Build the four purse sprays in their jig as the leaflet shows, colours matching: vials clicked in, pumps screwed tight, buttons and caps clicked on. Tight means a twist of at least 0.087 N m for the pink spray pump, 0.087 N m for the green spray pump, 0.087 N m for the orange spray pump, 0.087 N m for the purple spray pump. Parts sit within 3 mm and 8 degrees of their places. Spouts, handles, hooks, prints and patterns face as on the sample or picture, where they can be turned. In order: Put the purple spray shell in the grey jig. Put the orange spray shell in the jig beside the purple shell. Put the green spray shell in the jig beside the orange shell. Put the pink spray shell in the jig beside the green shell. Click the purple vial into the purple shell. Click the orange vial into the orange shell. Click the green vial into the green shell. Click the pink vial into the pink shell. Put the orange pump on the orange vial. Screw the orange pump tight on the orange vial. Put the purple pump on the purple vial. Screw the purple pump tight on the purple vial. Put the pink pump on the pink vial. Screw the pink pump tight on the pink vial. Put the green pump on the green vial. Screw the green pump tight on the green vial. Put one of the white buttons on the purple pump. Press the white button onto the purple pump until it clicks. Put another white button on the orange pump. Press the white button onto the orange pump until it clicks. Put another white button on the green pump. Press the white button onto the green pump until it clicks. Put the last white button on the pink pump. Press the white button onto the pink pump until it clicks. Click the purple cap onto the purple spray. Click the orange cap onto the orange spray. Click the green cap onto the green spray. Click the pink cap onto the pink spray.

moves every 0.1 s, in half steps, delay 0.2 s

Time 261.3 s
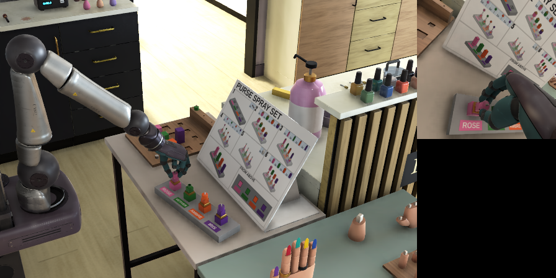C531 R473736596500600500595500531010t512534624i524558625m507561626r491541557l479541552e384627566

R499500496498546502500
R499500494498548500500
R499500494498548500500t509522491i498490496m498482491r500501500
R499498494498552500500e507502525
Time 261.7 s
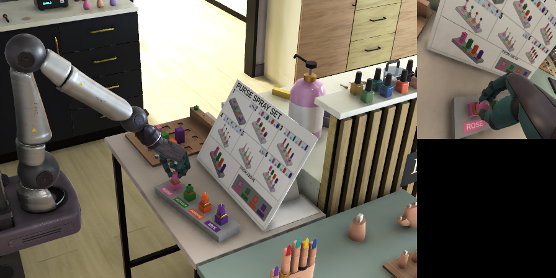C531 R473737596500600501600500509011t512535624i524558625m507563626r490542556l478542551e383627568

R500498498498574500500t504523490i497488495m499487494
R500498500498594500500m500490495
R498498500498594498500
R498498500498582498500t500522491
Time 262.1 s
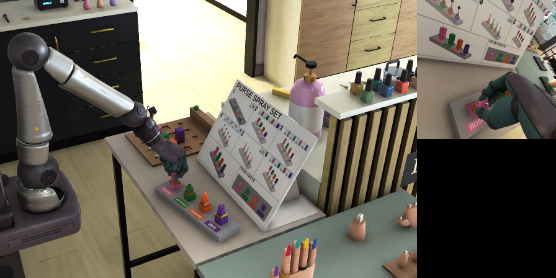C531 R473737595499600501598501478008t519535624i524559625m505557624r490543556l478542551e384627571

R498498500500566500500
R498500500500558500500
R498500500500554500500
R498500500500554500500t502522491m499486493
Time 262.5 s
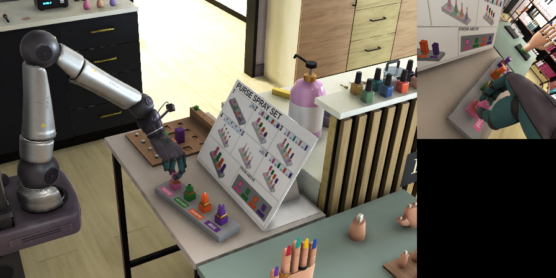C531 R473737596500600500576500435009t517535623i523559625m506559625r490543556l478542551e389629581

R498500500500552502500
R498500500500552502500
R498500498502552502500t507523491i498490496m500486493
R498500498502554500500
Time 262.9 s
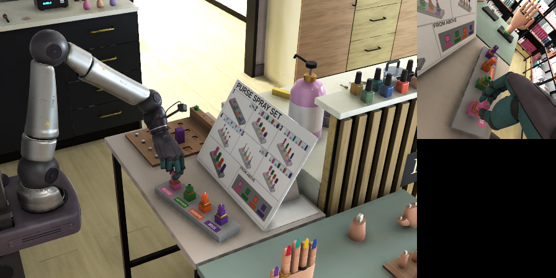C531 R473737596501600500553499415009t512535623i523557624m506560625r490543556l478542551e393631587

R498500500502554500500
R498500500500550502500
R498500500500536502500t510523491i499491497
hold
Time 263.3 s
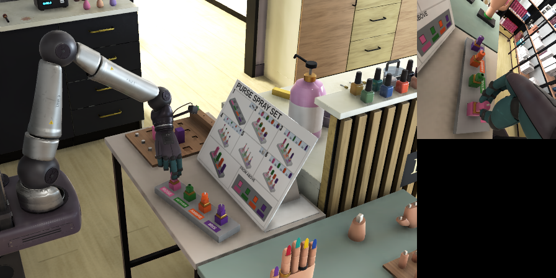C531 R473736596501600500525500403010t511535623i523557624m507562626r490543556l478542551e397633593

Rt512523491m498482492
Ri498492497m498480491
hold
Ri498492497m498479490
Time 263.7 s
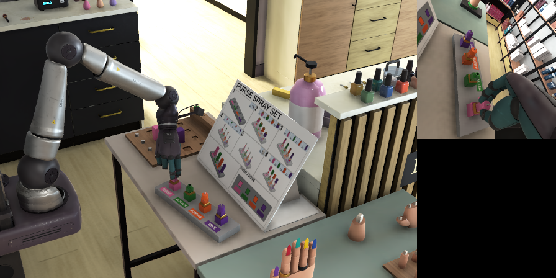C531 R473736596500600499510499401009t511535623i524556624m507563626r490543556l478542551e400635596

Rt503512497i499496499m498489496
R498500500502496500500t499500500i501500500m499500500
R498500500502492500500t499498500i500502500m500503500
R498498500502490500500t499496500i500504500m501505500
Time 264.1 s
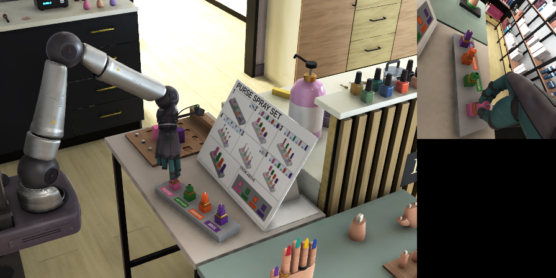C531 R473736596500600499510499400009t516535624i524556624m507562626r490543556l478542551e400635596

R500498498502480500500t500493500i500509500m501507500r500499502l500499501
R499498496502460500500t500493500i500510500m500505499r500498504l501497503
R499496494500442500500i499509500m499501499r500499503l500499504
R499496496500434500500i499503501r500499506l500499503
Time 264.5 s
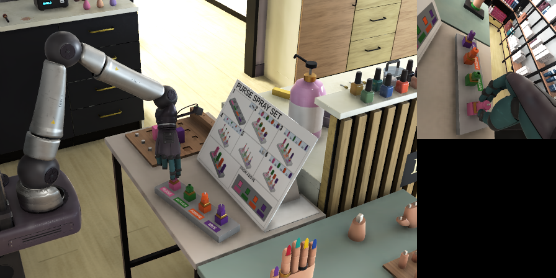C531 R473736596500600500515500401018t515531624i524561625m507567626r490543556l478542551e399635595

R499496496500444500500m499498500l501499506
R500498498500464500500m500499500r500499505
Rr500500502
Rr500500502
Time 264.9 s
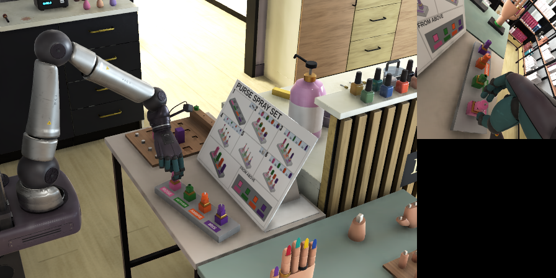C531 R473736596500600500546500411027t515526624i523568625m506568625r490541563l478540556e394631589

hold
hold
R497498496t500510501i500494500m500490500
hold
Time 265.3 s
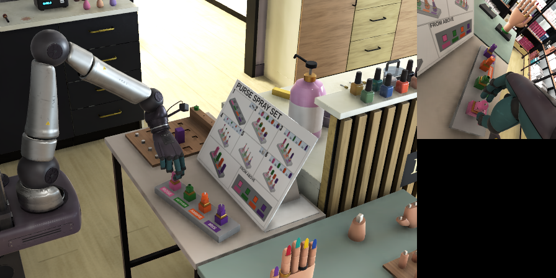C531 R473736596500600500553500415027t515526624i523568626m506568625r490540566l479539559e393631587

R497500496t500504500i500494500m500495500
R497500496500502500500t500501500i500494500m500499500
R499502496500506500500t501511496i499495498m499495497r500500499l500500499
R500502498500510500500t502520493i499492497m499491496r500500497l500500497
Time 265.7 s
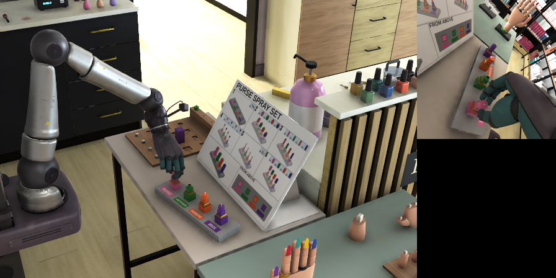C531 R473736596500600500553500415015t515532625i524562626m507561626r490540566l479539559e393631587

R500502498500524500500t502518494i499494497m500493497l501500497
R498500498502538500500t503519494i499491497m500492497r500500497
R498500498502548500500t503518494r500500497l501501497
R500500500500552500500
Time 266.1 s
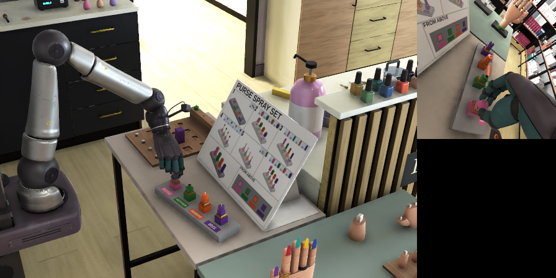C531 R473736596500600500545500411011t514535624i524562625m506559625r490540563l479539557e394631588

R500500500500554500500r500500497l500500498
R500500500500550500500t505517494r500501497l500500498
R498500498500536500500
hold
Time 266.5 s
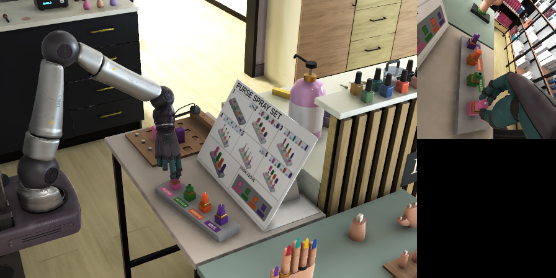C531 R473736596500600500518500402010t512536624i525561625m506559625r490540560l479539554e398634594

Rt507516495i497491497r500501498l500501499
R500498498t508518493i497490496m499492496
Rt508520493i497488496m499491496l500501499
Rt509522491i497487495m500490495r499501499l500501499
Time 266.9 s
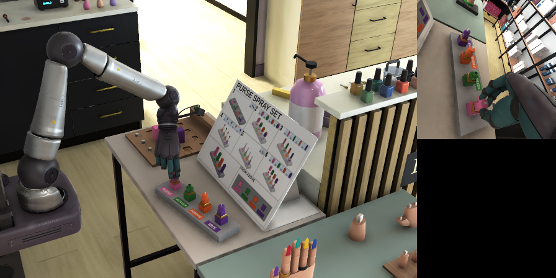C531 R473737596500600500506500400009t512536624i525561625m506558625r490542557l479540552e400635597

R500498498500506500500t509523490
R500498498500514500500t509522491
R500498498500522500500r500501499
R500498498502526500500
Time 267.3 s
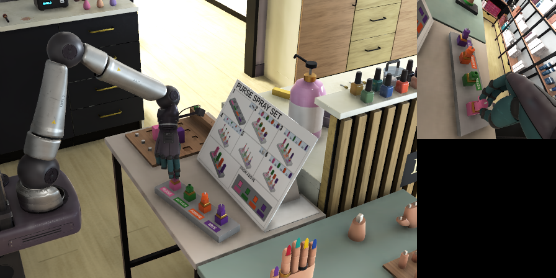C531 R473737596500600500505500400008t512537623i524561625m507558624r490542556l478541551e400636597

R500498498502524500500t509521492m499491496
hold
Rt510520492m499492496
hold
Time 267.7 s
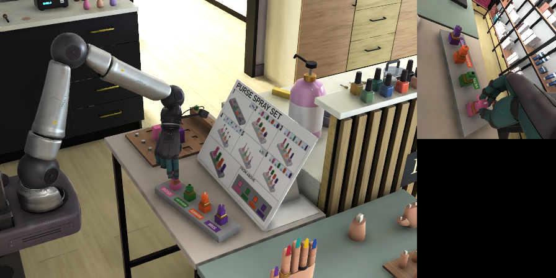C531 R473737596500600500492500400008t512537624i524561625m506558624r490543556l478541551e402637599

Rt510519493i497488496
hold
R499498496500502500500t511520492
R499498496500510500500i497487495
R500498498500518500500
R500498498500524500500
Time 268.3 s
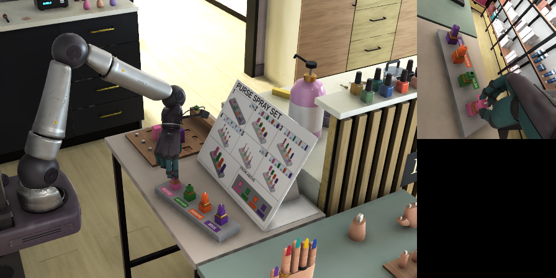C531 R473737596500600500489500401008t513537624i524561625m506557624r490543556l478541551e403637599

R500498498500524502500
R500498498500518502500
hold
Rt513520492m500493497
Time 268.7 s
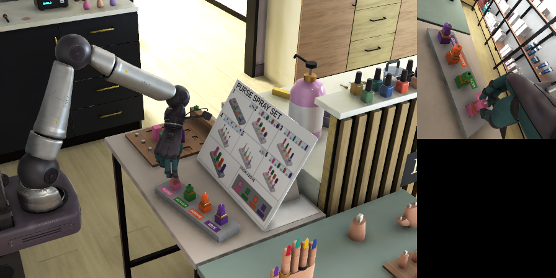C531 R473737596500600500478500402007t512537623i524561625m506557624r490543556l478541551e404639601

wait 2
R500498498500496500500t507511497i498493498m500496499
R500498498500492500500t499500500i500499500m499500500
R498496498500490500500t500498500i500502500m500502500
R498492498502488500500t501496500i500504500m500504500
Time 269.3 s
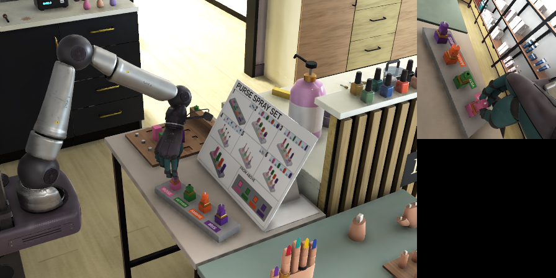C531 R473737596500600500476500403008t512537624i524561625m506557624r490543556l478541551e405639601

R498478498t503491500i500509500m500509500r500499502l500499501
R498460500500492500500t503490500i499509500m500509500r500497503l501497503
R502436518500480500500t502493500i499503500r500499505l501498505
R506422542500462500500m500503501r500499503
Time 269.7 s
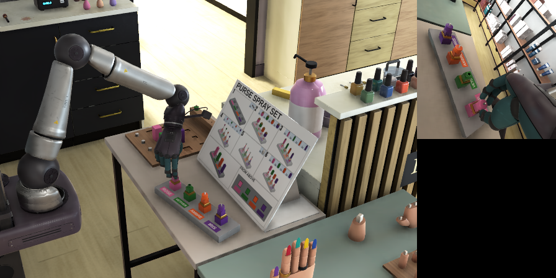C531 R473735596500600500482500402018t512532624i524566625m506562625r490543556l478541551e404638600

R509432576500438500500t501500501i500497500r500501504l500500502
R511454604500416500500r500500504l500501503
R513478624500398500500l500500504
R515492634502384500500l500500502
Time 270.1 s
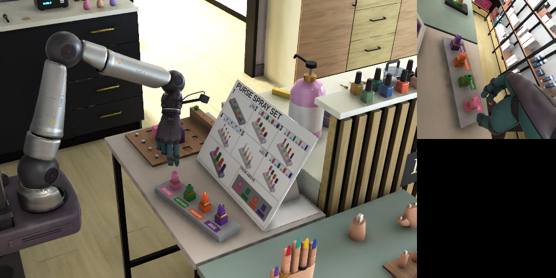C531 R474724602500600500500500400029t514525624i524569625m506569625r490541561l479539556e399635596

R515500636502374500500r500499501l500500501
R513504634502368498500r500499501l501500501
R513506634502366498500
R513506634502366498500r500500501
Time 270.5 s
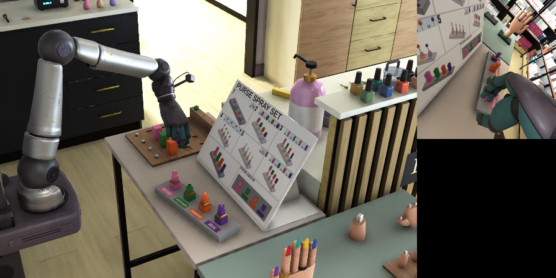C531 R476722624499600500558501419028t514525625i524568625m506569625r490541565l478539559e394634595

R515504636502370500500
R515504636502376500500
R515504636502390498500
R517504635504406497500
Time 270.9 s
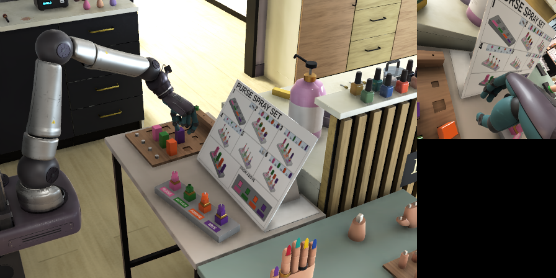C531 R478723646499600499598501481028t514525625i524568625m506569625r490540566l479539560e395633593

R517504635504430499500
R517504635504456499500
R517506637502476500500
R515508638502490500500
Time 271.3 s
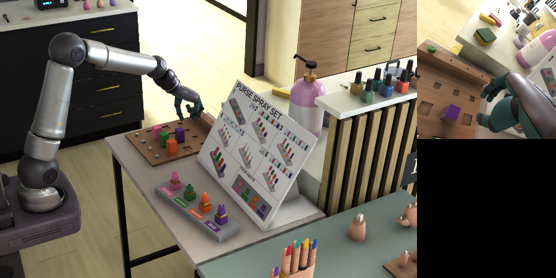C531 R481724669500600499593501537028t514525625i524568625m506569625r490540566l479539560e404636595

R515508638
R515508634
R513516628
R513526616
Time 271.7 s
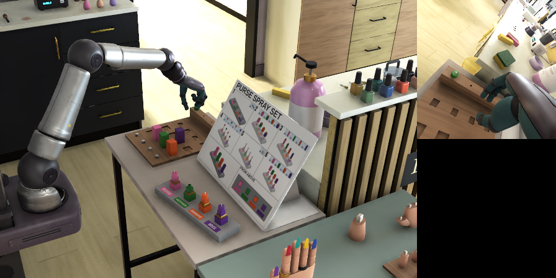C531 R484725692500600499589501547028t514525625i524568625m506569625r490540566l479539560e412646608

R509534588
R505536554
R501526526
hold
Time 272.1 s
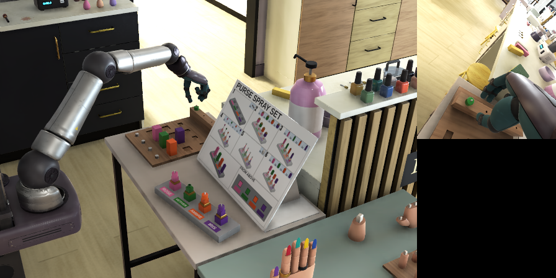C531 R486729712499600499589501546028t515525625i524568625m506569625r490540566l479539560e417661623

hold
hold
hold
hold
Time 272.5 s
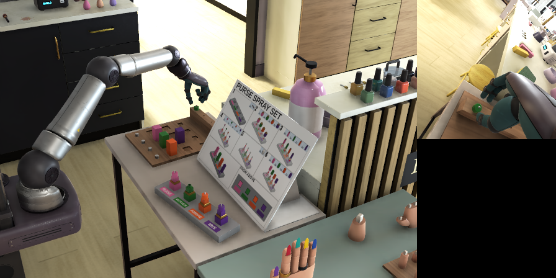C531 R486733716500600500589500546028t514525625i524568625m506569625r490540566l479539560e418665626

hold
R501496496
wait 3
R499512496
R499526496
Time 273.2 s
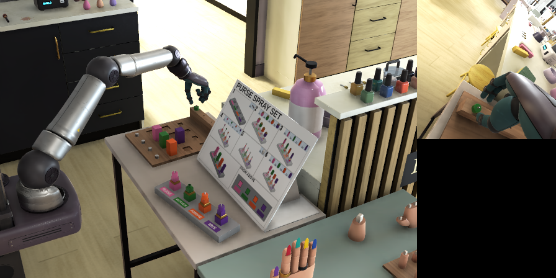C531 R487733716500600500589500546028t514525625i524568625m506569625r490540566l479539560e418665626

R497538496
R498540498
R498528498
R500514498
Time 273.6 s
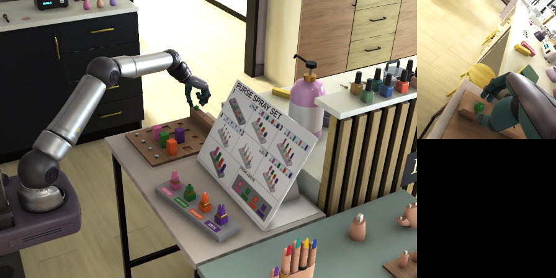C531 R487737716500600500589500546028t515525625i524568625m506569625r490540566l479539560e418666626

hold
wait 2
Rt501506500i500495500m500495500
hold
Rt500506500i500495500m500495500
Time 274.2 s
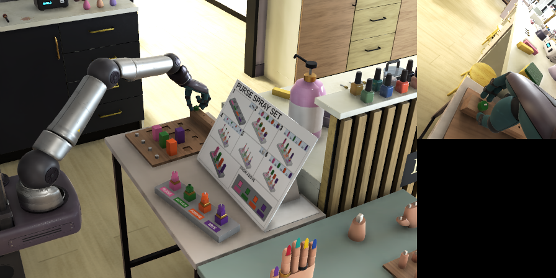C531 R487740716500600500589500546028t514525625i524568625m506569625r490540566l479539560e418667627

Rt500506500i500495500
Rt500505500i500495500m500499500
Rt500501499i500497500
Rt501507498i499497499m500495498r500500499l500500499
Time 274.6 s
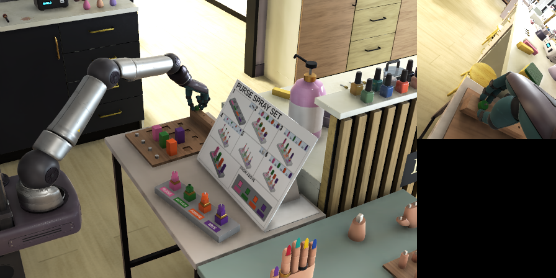C531 R487740716500600500589500546017t515532625i524562626m506565626r490540566l479539560e418667627

Rt502514495i499494498m500491497r500500497l500500497
Rt502519493i498491496m500489495
Rr500500497l501500497
R498488498i498490497m499488495r500500497l501501497
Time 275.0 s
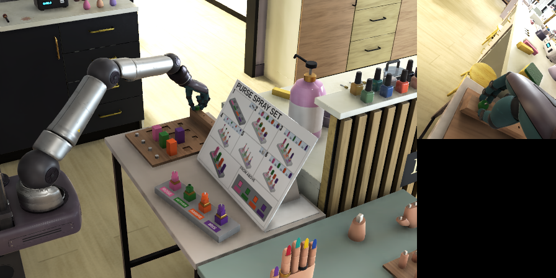C531 R487740716500600500589500546014t515534624i524561626m506564626r490540565l479539559e418667627

R498472498t504517494
R498446498r500500497l500500498
R499422496i498489496m500493497l500500498
R500414480t502512497i499492497m500497499r500501497l500500498e503472473
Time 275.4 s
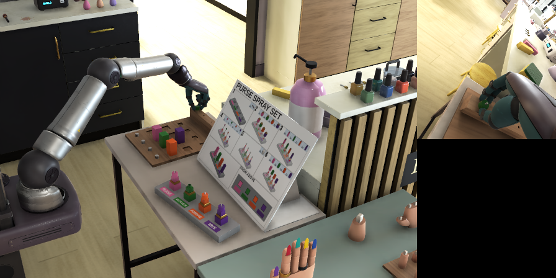C531 R487739716500600500589500546011t514536624i524561626m506561625r490540561l479540555e418666627

R500410451l500501498
R500420418r500501498l500501498
R499438392t501512496r499501498
R497460374
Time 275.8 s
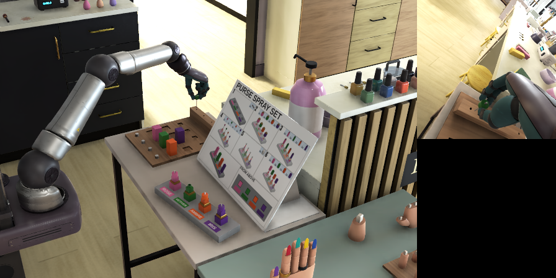C531 R487726713500600500589500546011t515535624i524561625m506560625r490541558l479540553e418661622

R497476364
R496484360r500502499l500501500
R496490358
R496494358500496500500
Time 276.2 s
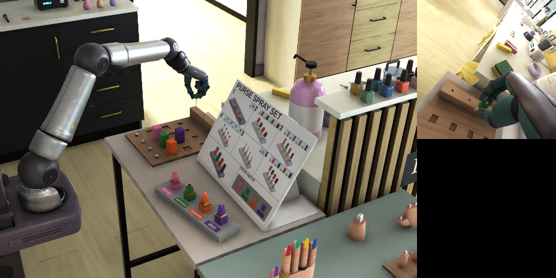C531 R487718695500600500589500546011t515535624i525561625m506561625r490542556l478541551e414647608

R498496358500488500500
R498496360500478500500
R498496360500466500500
R497496362500454500500
